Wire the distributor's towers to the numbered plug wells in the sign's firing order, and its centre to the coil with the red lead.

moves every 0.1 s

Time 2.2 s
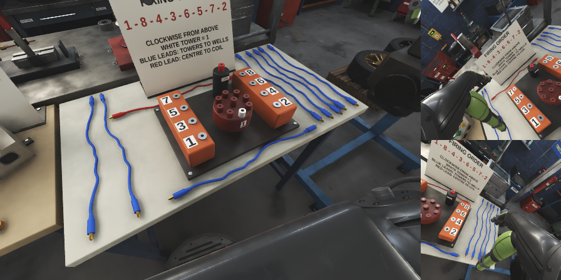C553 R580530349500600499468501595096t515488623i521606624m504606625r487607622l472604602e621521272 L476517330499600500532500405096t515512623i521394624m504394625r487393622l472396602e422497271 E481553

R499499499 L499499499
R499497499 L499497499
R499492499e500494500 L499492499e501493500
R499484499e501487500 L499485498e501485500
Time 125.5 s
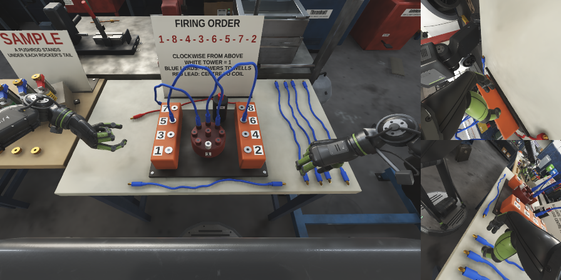C557 R579631304501600500400501499040t515519624i524574625m506574625r490540566l479539559e634554246 L421628335577547544462478590047t515484624i524423625m506422625r490459566l478461559e376570269 E500557

hold
hold
hold
R500499498 L500499498 B501500500
R500499495 L500499495 B504500500
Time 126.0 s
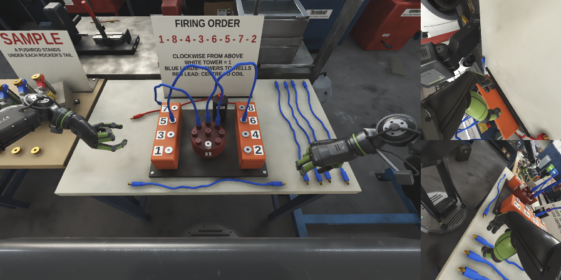C557 R579631304501600500400501499040t515519624i524574625m506574625r490540566l479539559e634554246 L422628335577547544462478590047t515484624i524423625m506422625r490459566l478461559e375570269 E500557

R500499491 L500499492 B507500500
R500500490 L500499490 B510500500
R500500489 L500499489 B512500500
R500499489 L500500489 B512500500
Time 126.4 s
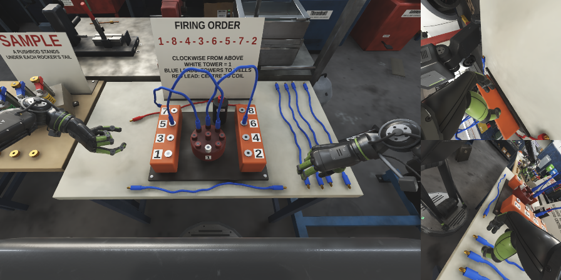C557 R579631300501600500400501499040t515519624i524574625m506574625r490540566l479539559e634553243 L422628332577547544462478590047t515484624i524423625m506422625r490459566l478461559e374568266 E500557

R500499490 L500499489 B510500500
R500499491 L500498491 B508500500
L500498494
hold
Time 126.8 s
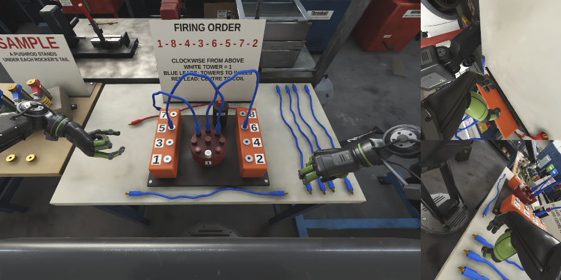C557 R579631296501600500400501499040t515519624i524574625m506574625r490540566l479539559e635551239 L422628328577547544462478590047t515484624i524423625m506422625r490459566l478461559e372567262 E500557

R500499498
hold
hold
hold
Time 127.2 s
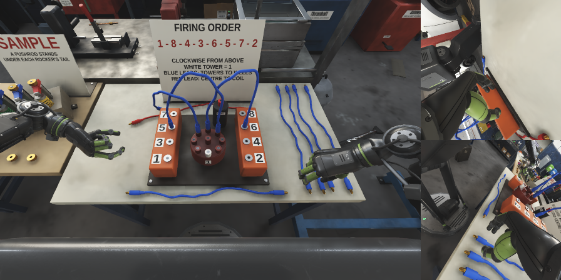C557 R579631296500600500400500499040t515519624i524574625m506574625r490540566l479539559e635551240 L422627328577547544462478590047t515484624i524423625m506422625r490459566l478461559e372567263 E500557

L501495503502503501500
L502491506504506503500
L503491508506510505500
L504494509507513506500
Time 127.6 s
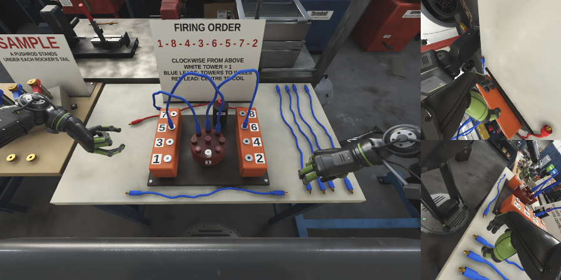C557 R579631296500600500400500499040t515519624i524574625m506574625r490540566l479539559e635551240 L422625330579548539471472592047t515484624i524423625m506422625r490459566l478461559e374567266 E500557

L505495511508515506500
L505495511508515506500
L506494511507516506500
R500499498 L506493511507516506500
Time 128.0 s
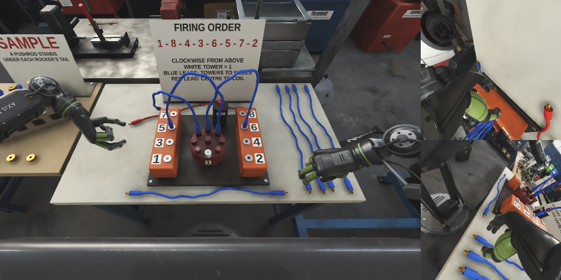C557 R579631296500600500400500499040t515519624i524574625m506574625r490540566l479539559e635551240 L425623335582551526496460592047t515484624i524423625m506422625r490459566l478461559e378568274 E500557

L506493513508517505500
L506493513507517504500
L506493513507516504500
L506494513507516505500
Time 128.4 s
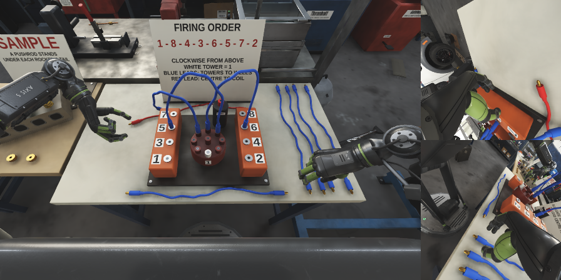C557 R579631296500600500400500499040t515519624i524574625m506574625r490540566l479539559e634551240 L427621341583555510522451584047t515484624i524423625m506422625r490459566l478461559e384567283 E500557

L506493513507517504500
L507492513507517504500
L507493513507516504500
L507494514508516503500
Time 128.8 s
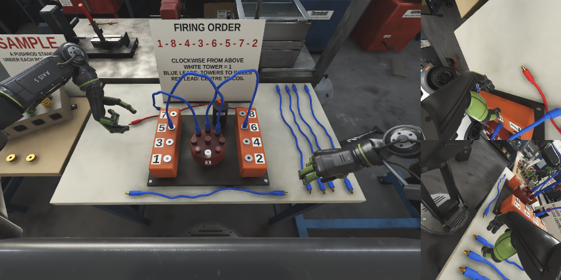C557 R579631296500600500400500499040t515519624i524574625m506574625r490540566l479539559e634551239 L430618346580559495545445570047t515484624i524423625m506422625r490459566l478461559e390565292 E500557

L507493514508517503500
L507493513507517504500
L507494513507516504500
L507493513508516503500
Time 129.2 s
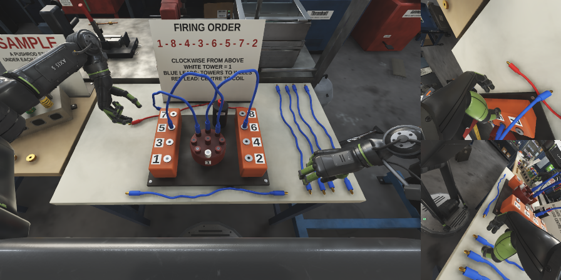C557 R579631296500600500400500499040t515519624i524574625m506574625r490540566l479539559e634551239 L433616352574565482564441550047t515484624i524423625m506422625r490459566l478461559e398562299 E500557

L508493513508516503500
L508494513508517503500
L508495513508517504500
L508494513508516504500
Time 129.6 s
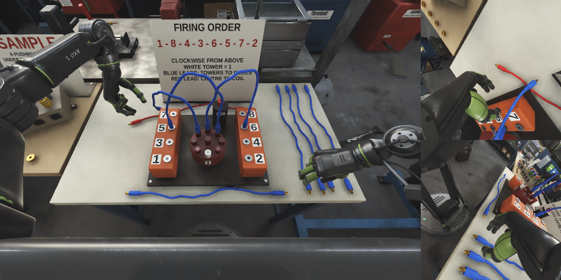C557 R579631296500600500400500499040t515519624i524574625m506574625r490540566l479539559e634551239 L436614358565571471576440524047t515484624i524423625m506422625r490459566l478461559e404559304 E500557

L509494512508516504500
L509495512509516504500
L509496512509516504500
L509496512509515505500
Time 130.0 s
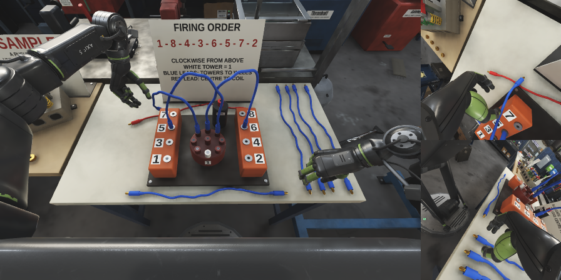C557 R579631296500600500400500499040t515519624i524574625m506574625r490540566l479539559e634551239 L439612364552578466582443497047t515484624i524423625m506422625r490459566l478461559e409556307 E500557

L510497512508515506500
L510498511508515506500
L510498511508515507500
L510499510508515508500
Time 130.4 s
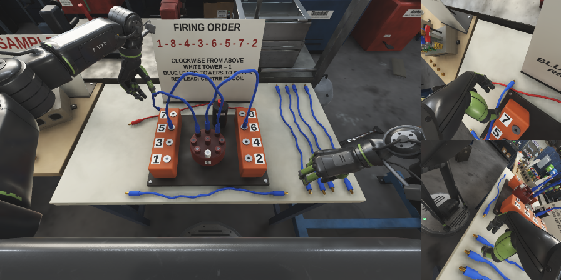C557 R579631296500600500400500499040t515519624i524574625m506574625r490540566l479539559e634551239 L443612369539586465584452474047t515484624i524423625m506422625r490459566l478461559e413554309 E500557

L510501510508514509500
L511502509508514509500
L511503508506513510500
L511504508505513512500
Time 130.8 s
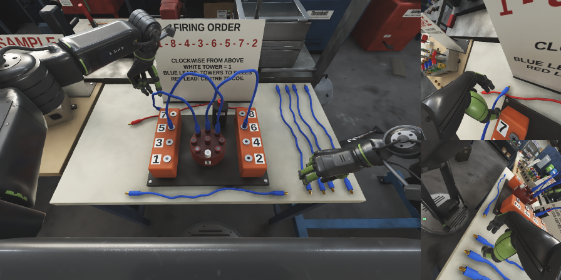C557 R579631296500600500400500499040t515519624i524574625m506574625r490540566l479539559e634551239 L448613374516594469581470449047t515484624i524423625m506422625r490459566l478461559e418553311 E500557

L511505507505512514500
L510507505504511514500
L509508504502510515500
L508510503501510516500
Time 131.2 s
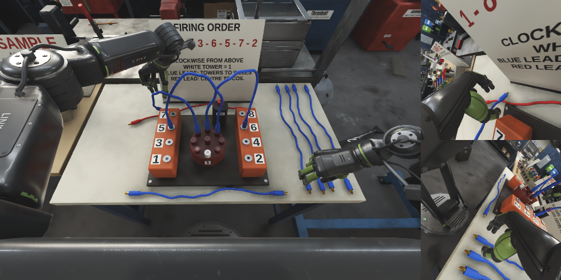C557 R579631296500600500400500499040t515519624i524574625m506574625r490540566l479539559e634551239 L451617377490596473575490434047t515484624i524423625m506422625r490459566l478461559e427553314 E500557

L508511502500509516500
L507511501498508516500
L507511501497508516500
L505512500497507517500
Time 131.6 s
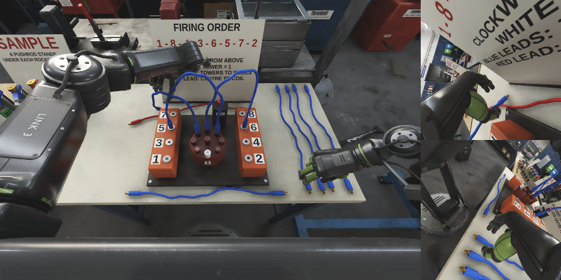C557 R579631296500600500400500499040t515519624i524574625m506574625r490540566l479539559e634551239 L454621379464589474566505425047t515484624i524423625m506422625r490459566l478461559e440557315 E500557

L504513498496506517500
L503513498496506516500
L501512498496506515500e529523494
L499510497495505514500e526525492
